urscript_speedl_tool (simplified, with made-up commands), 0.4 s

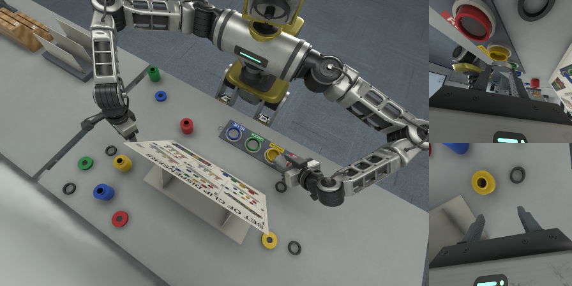R -285 642 301, -10 99 -12, -73 0 68, 72. L 269 660 232, -28 70 66, -92 0 -39, 40. Base. Camera 744, 4 91 41, 100 -4 0

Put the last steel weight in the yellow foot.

right: speedl(in_tool([0.231, -0.066, 0.043, 0.02, 0.29, -0.15]), a=5)
right: rq_move(89)
left: speedl(in_tool([-0.041, -0.019, 0.071, 0.11, 0.00, 0.10]), a=5)
left: rq_move(185)
set_base([0.000, 0.000, 0.000])
